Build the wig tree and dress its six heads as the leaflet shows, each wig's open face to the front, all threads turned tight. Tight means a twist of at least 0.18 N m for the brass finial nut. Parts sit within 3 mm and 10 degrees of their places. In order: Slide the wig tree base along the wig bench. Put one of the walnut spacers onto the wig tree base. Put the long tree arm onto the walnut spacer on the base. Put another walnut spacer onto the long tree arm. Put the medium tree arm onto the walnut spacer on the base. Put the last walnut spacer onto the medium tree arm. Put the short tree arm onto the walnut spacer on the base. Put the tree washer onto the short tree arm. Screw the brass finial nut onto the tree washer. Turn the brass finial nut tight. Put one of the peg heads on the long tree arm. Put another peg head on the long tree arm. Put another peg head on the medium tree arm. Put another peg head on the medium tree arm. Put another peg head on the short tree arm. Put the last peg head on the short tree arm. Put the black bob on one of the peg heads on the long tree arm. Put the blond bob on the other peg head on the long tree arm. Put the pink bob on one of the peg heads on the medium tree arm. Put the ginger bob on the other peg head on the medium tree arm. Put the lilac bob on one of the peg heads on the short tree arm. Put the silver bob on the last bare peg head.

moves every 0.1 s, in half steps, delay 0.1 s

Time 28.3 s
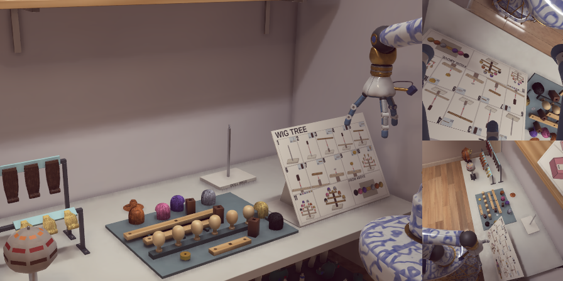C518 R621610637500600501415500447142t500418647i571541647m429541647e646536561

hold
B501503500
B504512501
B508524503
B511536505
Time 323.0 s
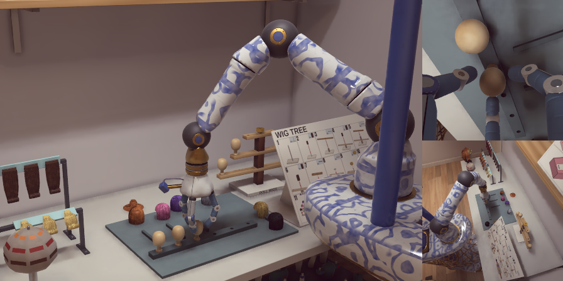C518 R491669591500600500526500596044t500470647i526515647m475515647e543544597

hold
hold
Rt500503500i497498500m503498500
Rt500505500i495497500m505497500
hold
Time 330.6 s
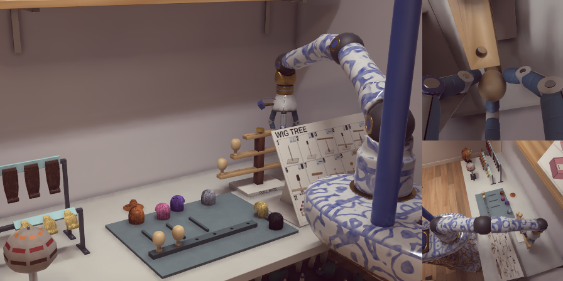C518 R564641714501600499516501599031t500476646i521511646m480511647e597556644

Rt500494500i504503500m494503500
Rt500495500i504503500
hold
hold
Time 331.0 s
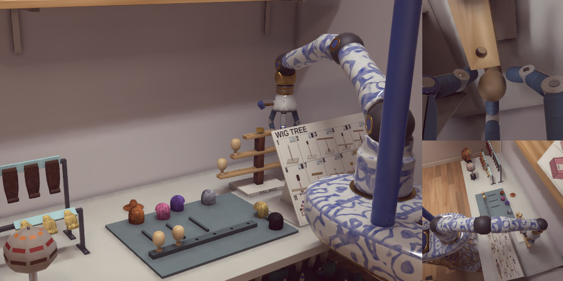C518 R564641714501600499516501599042t500471646i524514646m475514647e597556644

Ri501501500m499501500
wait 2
R500478500
R499456497
R490438481
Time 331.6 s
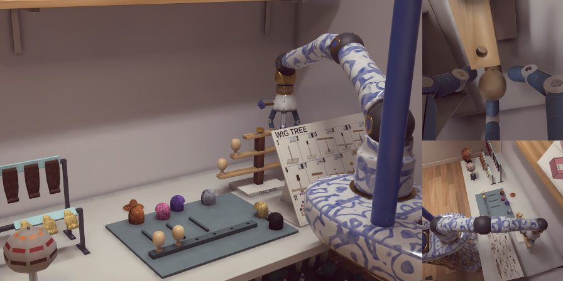C518 R564641714501600499516501599044t500470646i526515646m474515647e597556644

R476434463500498500500
R459444439
R447460421
R441470413
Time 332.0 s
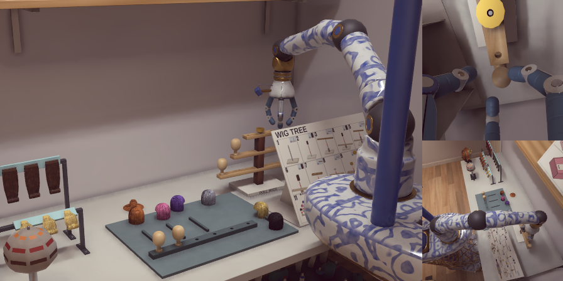C518 R560628708501600499515500599044t500470646i526515646m474515647e597544638

R440476410499498502500e493446457
R441484409e492454460
R442494407e485462462
R439504408e480470464
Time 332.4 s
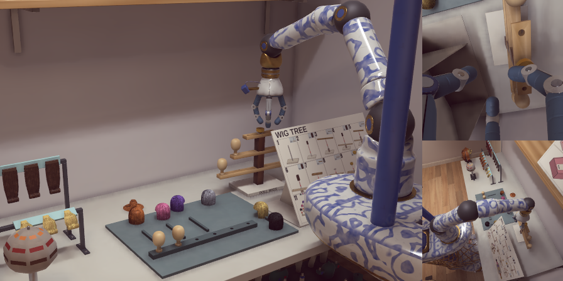C518 R546622687500600500514500599044t500470646i526515646m474515647e595532628

R440512410e476478469
R440518410500498500500e474484473
R440524410e471488476
R442530411
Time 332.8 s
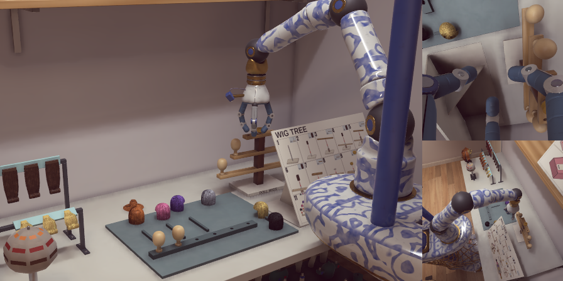C518 R533624667500600500513500599044t500470646i526515646m474515647e590527621

R444534412497498501500
R444534412
R443534414500498500500
R443534414
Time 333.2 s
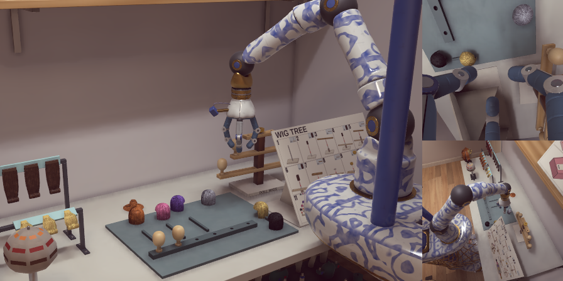C518 R521631648500600500512500599044t500470646i526515646m474515647e582526616

R441534413
R443534414
R443536414499498502500e452518486
R444536412e451520483
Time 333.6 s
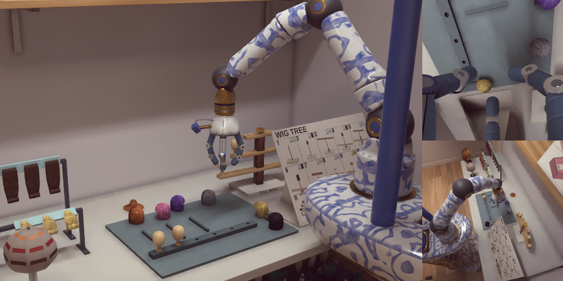C518 R510638632500600500512500599044t500470646i526515646m474515647e571528612

R444536412e447522477
R443536414e442526471
R443538414500498500500e441530469
R443538414e442534467
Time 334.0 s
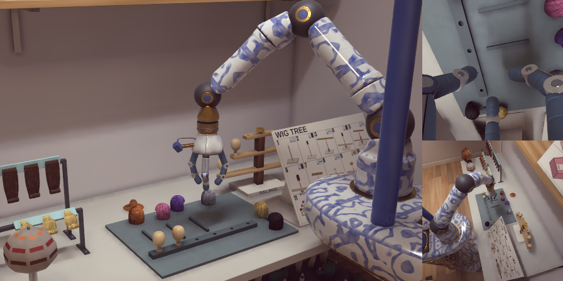C518 R498646613500600500511500599044t500470646i526515646m474515647e559533607

R445538414e443536463
R447536420501498503500e448534463
R453532428
R463524445
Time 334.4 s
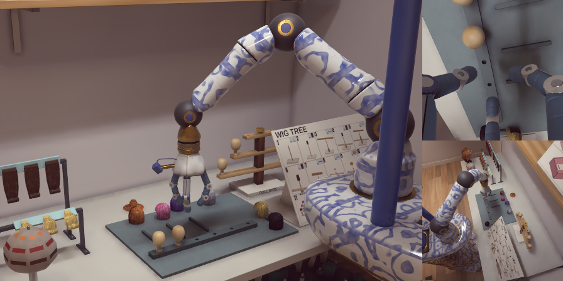C518 R485655592500600500510500600044t500470646i526515646m474515647e547541599

R474516462
R488508480
hold
hold
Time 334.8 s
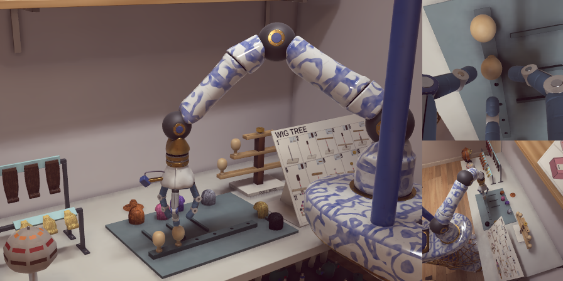C518 R479659583500600500509500600044t500470646i526515646m474515647e541545594

R500498500
hold
hold
R500514500
R501530498
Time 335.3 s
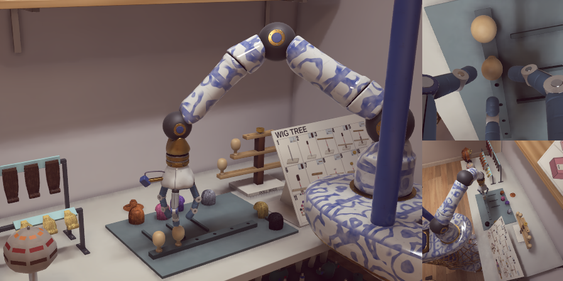C518 R479659583499600500509500600044t500470646i526515646m474515647e541545594

R501538498
R501536498
R500534500
R500528500
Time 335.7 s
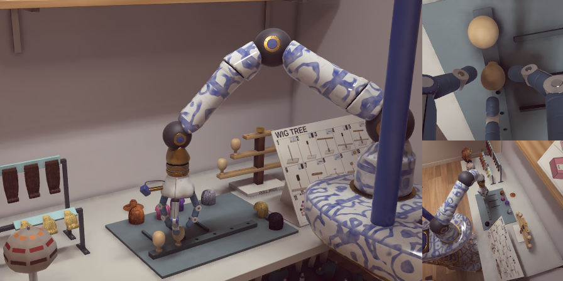C518 R479666583500600500509500600044t500470646i526515646m474515647e538549594

R502516501
R502506501500498500500
R500500500
R500498500500500500500t500502500i498499500m503499500
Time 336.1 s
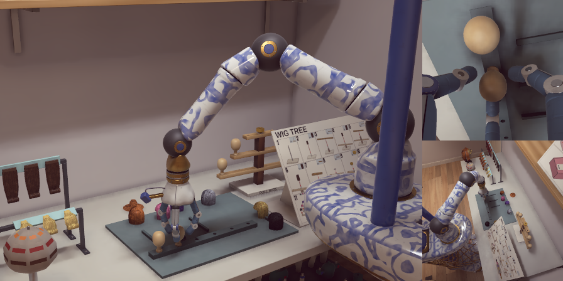C518 R479670583499600500509500600044t500470646i526515646m474515647e537552594

Rt500504500i496497500m504497500
Rt500504500m504497500
R500500500t500504500i496498500m504497500
Rt500504500i496498500m505498500
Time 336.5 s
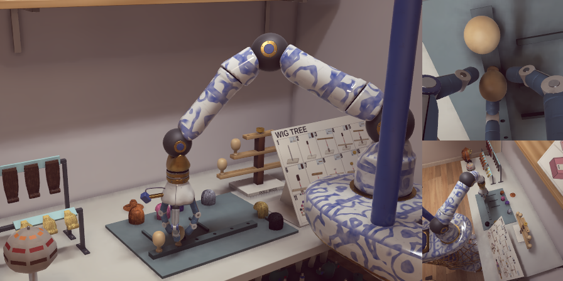C518 R479670583500600500509500600037t500473646i523513647m477513647e537551594

Rt500504500i496498500m505498500
Rt500504500i496498500m505498500
Rt500501500i499499499m502499499
Rt500503498i494497497m506496497
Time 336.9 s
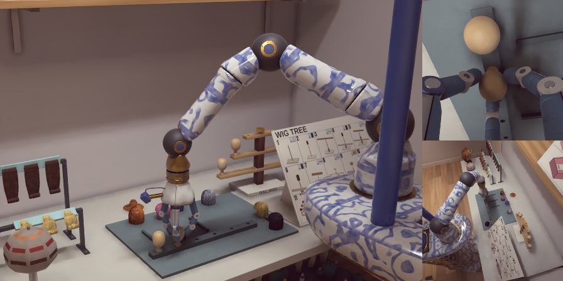C518 R479670583500600500509500600031t500477647i520512647m480511647e537552593

Rt500507497i490494495m510494495
R500498500t500508497i489494495m511493495
R500490500t500508497
R500480500m510494495
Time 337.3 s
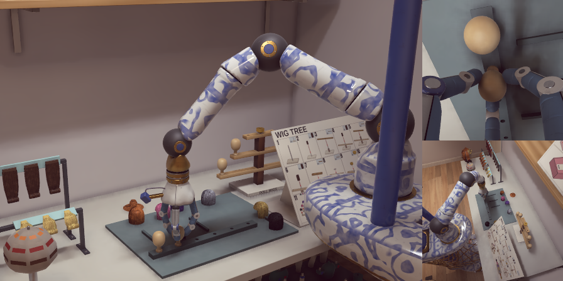C518 R479670583500600500509500600028t500477646i519511646m482511646e537551593

R500470500
R500466500
R500464500
R500468500e512484507
